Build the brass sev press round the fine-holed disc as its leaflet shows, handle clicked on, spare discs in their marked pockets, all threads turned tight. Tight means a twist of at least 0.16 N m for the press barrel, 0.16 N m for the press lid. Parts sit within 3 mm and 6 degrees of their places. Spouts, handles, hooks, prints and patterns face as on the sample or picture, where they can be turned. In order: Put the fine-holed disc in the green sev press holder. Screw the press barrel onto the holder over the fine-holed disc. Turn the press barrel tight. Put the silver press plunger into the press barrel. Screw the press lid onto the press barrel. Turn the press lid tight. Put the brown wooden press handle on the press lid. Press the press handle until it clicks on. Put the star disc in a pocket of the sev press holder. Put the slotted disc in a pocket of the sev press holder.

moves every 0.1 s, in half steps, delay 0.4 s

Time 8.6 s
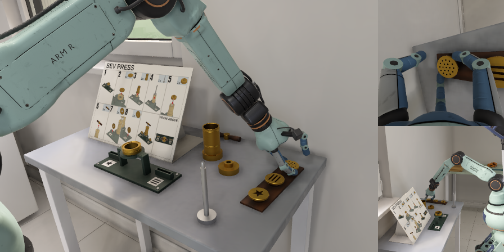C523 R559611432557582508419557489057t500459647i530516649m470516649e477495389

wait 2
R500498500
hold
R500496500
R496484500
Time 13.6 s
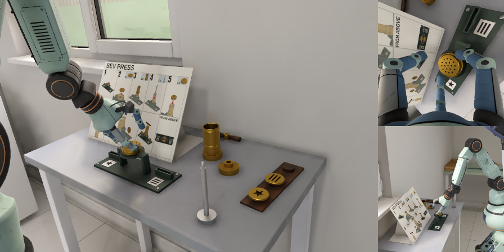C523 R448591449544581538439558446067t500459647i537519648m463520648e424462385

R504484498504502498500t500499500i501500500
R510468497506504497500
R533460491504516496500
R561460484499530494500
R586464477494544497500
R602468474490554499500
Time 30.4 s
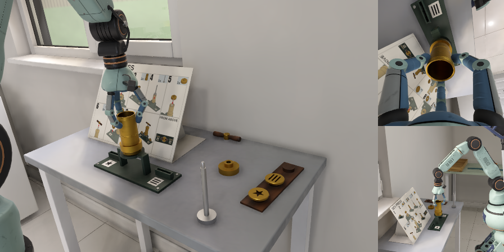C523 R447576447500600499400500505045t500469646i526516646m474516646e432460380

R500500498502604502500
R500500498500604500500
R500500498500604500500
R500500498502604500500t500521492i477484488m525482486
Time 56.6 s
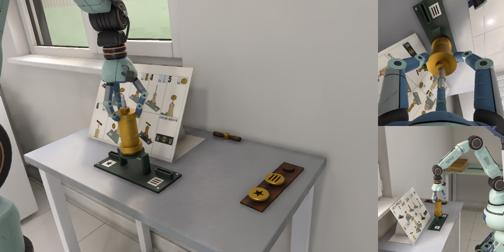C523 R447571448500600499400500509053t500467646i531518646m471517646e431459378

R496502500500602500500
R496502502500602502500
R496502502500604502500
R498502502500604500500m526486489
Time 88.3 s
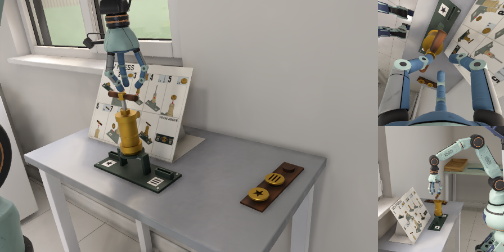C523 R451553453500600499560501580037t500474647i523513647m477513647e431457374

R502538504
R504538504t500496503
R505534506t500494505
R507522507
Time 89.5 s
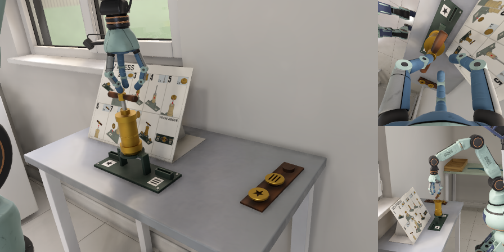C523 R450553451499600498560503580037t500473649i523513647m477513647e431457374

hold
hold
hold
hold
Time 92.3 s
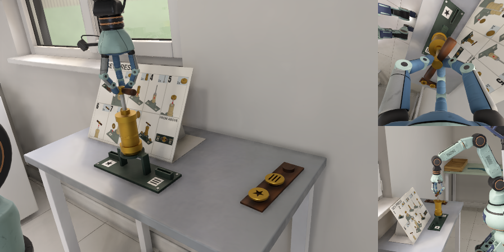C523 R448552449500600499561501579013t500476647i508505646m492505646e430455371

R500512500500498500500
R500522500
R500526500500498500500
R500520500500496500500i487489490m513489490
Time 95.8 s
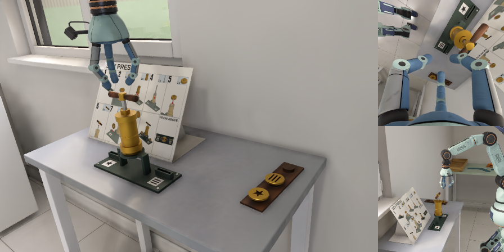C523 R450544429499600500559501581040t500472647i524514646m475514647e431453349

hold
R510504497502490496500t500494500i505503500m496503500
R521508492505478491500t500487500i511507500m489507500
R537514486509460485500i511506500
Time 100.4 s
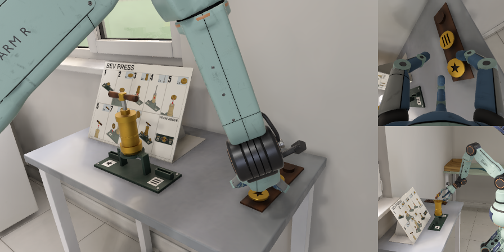C523 R531601404520564574483577438061t500467651i536520647m464521647e484481349

Rt500510497
R500502500t500510497
R498510500
R496520500500500498500
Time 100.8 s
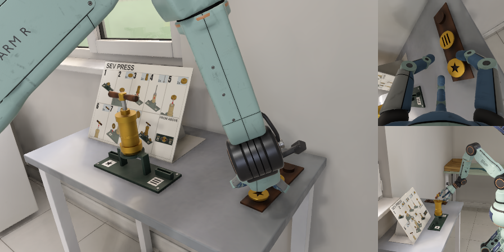C523 R531601404520564574483577438053t500479650i536520647m464521647e484481349

R496530502
R496536502
R496530500
R498520500
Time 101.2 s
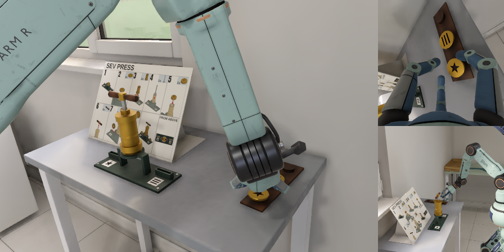C523 R530602404520564574483577438045t500491647i536520647m464521647e484481349

R500510500
hold
hold
hold
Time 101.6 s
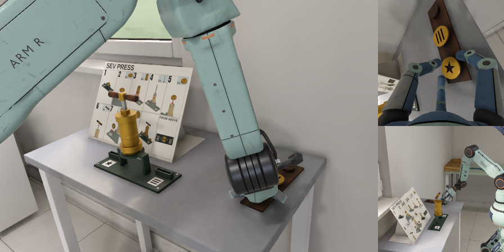C523 R530609404520564574484577438044t500492647i536520647m464521647e487486351

Ri496498501m504497501
hold
Ri496498501m505497501
Ri495497500m506497500
Ri495497500m506496500
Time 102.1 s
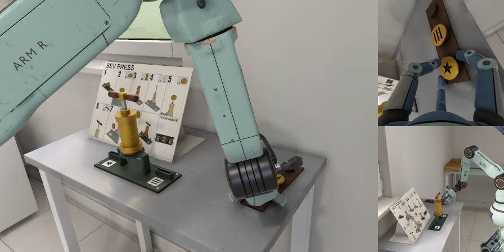C523 R530610404520564574484577438044t500492647i536520647m465521647e488487351

Ri495497500m506496499
Ri494498500m507496499
Ri493498500
Rm506498499
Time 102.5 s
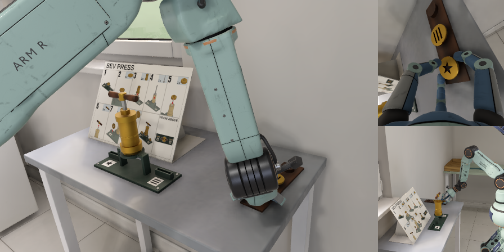C523 R530610404520564574484577438037t500492647i532518648m469518648e488487351

Ri493498499m505499499
hold
hold
R498482500
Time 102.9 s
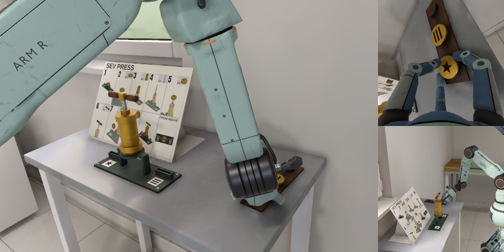C523 R530610404520564574484577438035t500492647i531517649m471515648e488487351

R492464503500502502500
R471450513501508508500
R446442524501514514500
R427442534502520518500
R414444539502524522500
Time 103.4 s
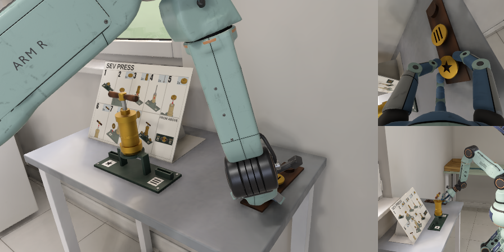C523 R529609404520564574484577438035t500492646i531517649m470515648e487486351

R406446540502528524500
R401448538505530526500
R399450536505530526500
R399450532505532526500
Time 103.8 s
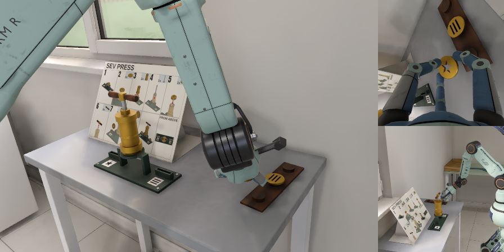C523 R519597409522565573471575441035t500492646i531517649m470515648e476475352

R398450528505534528500
R398452524507536527500
R402456520507536525500
R411462513506534523500
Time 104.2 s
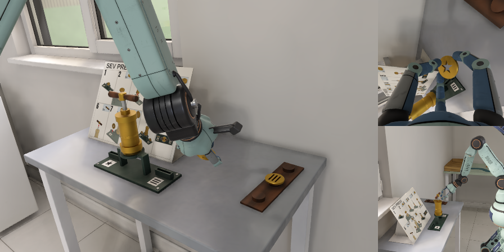C523 R498586417526568569445569452035t500492646i531517649m470515648e456462353

R421468510506530521500
R429474509506530521500
R435480511508530521500
R437484512508532521500
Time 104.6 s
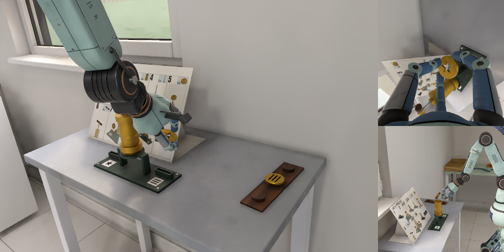C523 R477576422531570564423558473035t500492646i531517649m470515648e438454347

R433488513510536523500
R425494516513542527500
R420502520515550531500
R420512522518556534500
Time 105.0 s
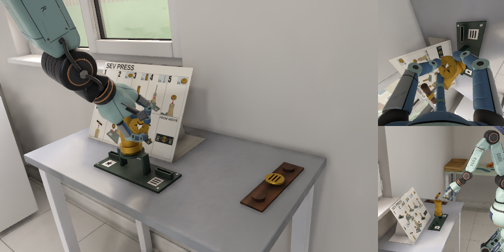C523 R461570425534572561411546495035t500492646i531517649m470515648e430450342

R424520526522560536500
R433528531524560534500
R443534536524558534500
R454538541526558534500
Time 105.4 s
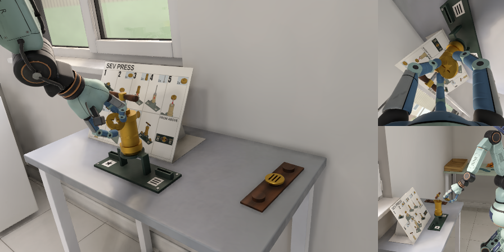C523 R445568428539573556408528527035t500492646i531517649m470515648e425450344

R466542546527558531500
R475546549529558531500
R485552554531558531500
R494554559531560531500
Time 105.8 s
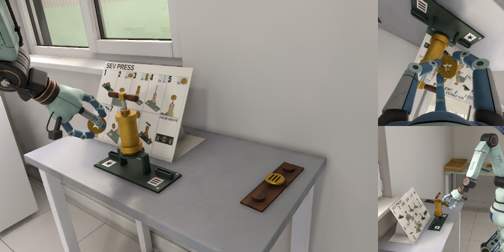C523 R430574434544575549427498568035t500492646i531516649m470515648e419455356

R500558562533560531500
R502556560533556529500
R503552554531550525500
R503544548526544521500
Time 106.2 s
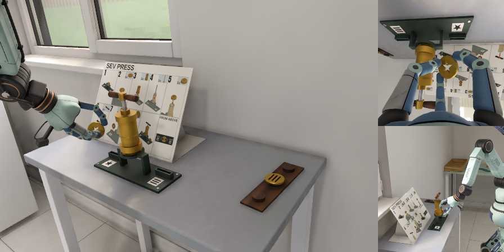C523 R424584445548575545467468589035t500492646i531516649m470515648e413465371

R502532536520532514500
R502518522513520509500
R501508510
R500502502502502502500
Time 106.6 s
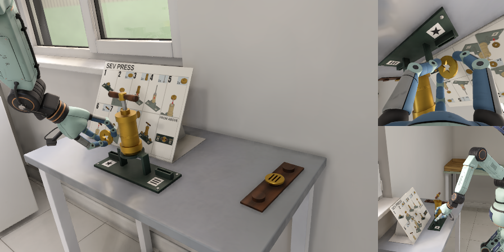C523 R425597457551576541514446583035t500492646i531516649m470515648e410478384

hold
hold
R502512500500498500500
R506526499498496502500
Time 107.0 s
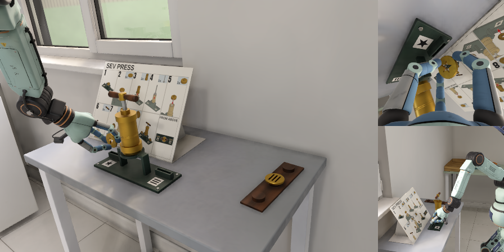C523 R425602463552576540532440573035t500492646i531516649m470515648e409484389

R506530499
R502524500
R500518500
R500516500
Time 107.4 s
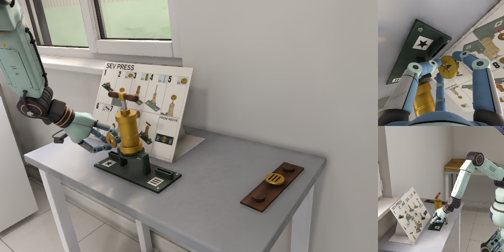C523 R425603463552576540532440573035t500492646i531516649m470515648e409484389

R500510500
hold
hold
Ri504502500m494503500
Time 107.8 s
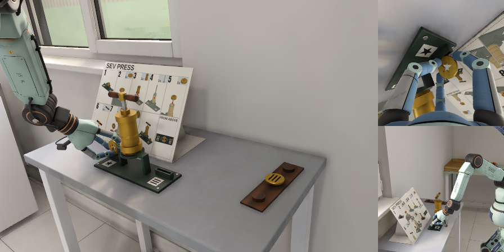C523 R426608463551576540532440574035t500492646i531516649m470515648e410487392

Ri506504500
Ri506504500m494504500
hold
Ri501501499m499502499
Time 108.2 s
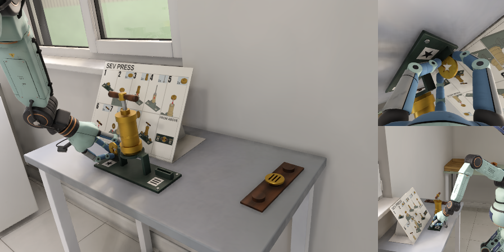C523 R426609463551576540532440574035t500492646i531516649m470515648e410488392

Ri500501499m500502499
Ri500501499m500502499
Ri500501499m500501499
Rm500501499
Ri499500499
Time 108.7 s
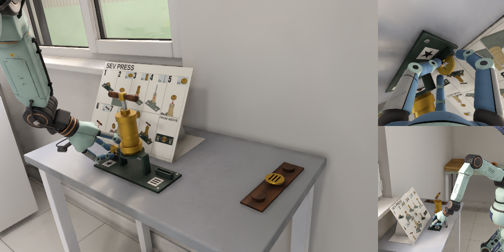C523 R426609463551576540532440574044t500492646i536520648m464519648e410488392

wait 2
R496484496
R493466491496496498500
R494456477487480493500
R496458464479462488500
R500468458472448483500
R501480454468440479500
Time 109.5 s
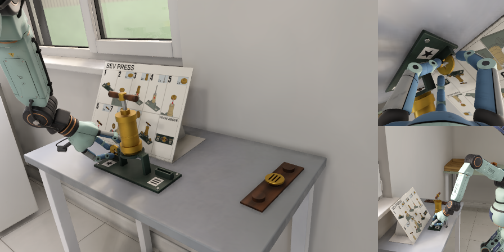C523 R426608463551576540532440574044t500492646i535520647m464521647e410487392

R503486453468436479500
R503486453468434479500
R507486453470434479500
R513486452474434479500
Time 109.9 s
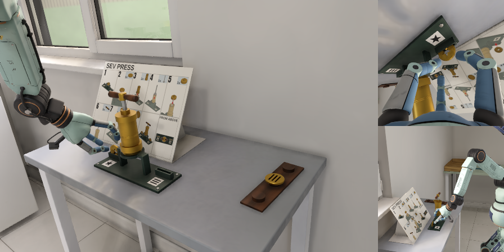C523 R425600456546578542506450586044t500492646i535520647m464521647e411478384

R519488454476434478500
R524488455478434478500
R532488459480434480500
R538490460482434482500
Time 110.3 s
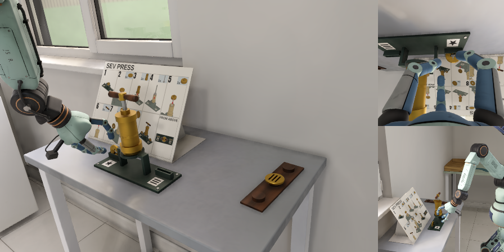C523 R425597446538582544456474586044t500492646i535520647m464521647e415469377

R542492462486438483500
R545492465490442485500
R543492471493450487500
R538494478495456488500
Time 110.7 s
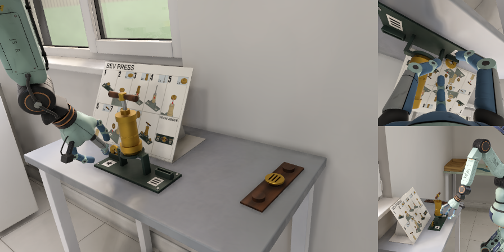C523 R430594436527584547417496555044t500492646i535520647m464521647e422463368

R534496482497462490500
R533498485499466492500
R533496487499468492500
R533496487499468492500
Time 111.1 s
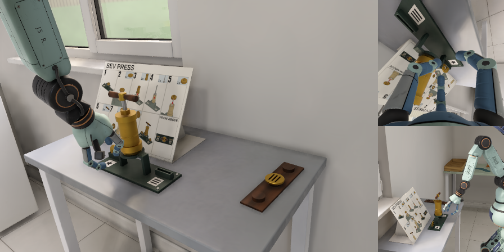C523 R439592429516586549402509515044t500492646i535520647m464521647e429459361

R537496486501468492500
R541498488501466490500
R547498487501462490500
R555496488503458490500
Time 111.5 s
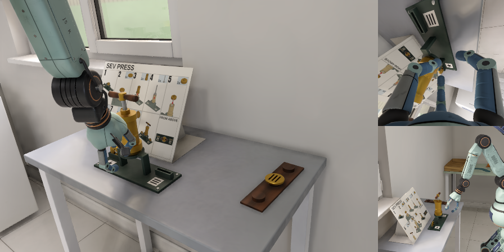C523 R446591425507586551402515489044t500492646i535520647m464521647e434458358

R569496487507450487500
R583498488509444485500
R597500488512440483500
R610502491514436482500
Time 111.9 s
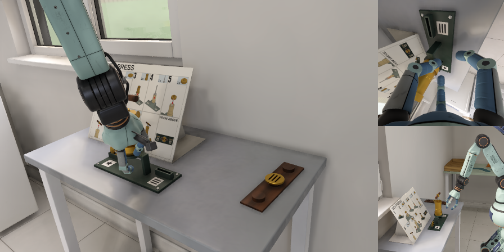C523 R455590422500585553409522465044t500492646i535520647m464521647e440458356

R618504492518436480500
R620508494520438480500
R618514496522442480500
R620518498526444479500
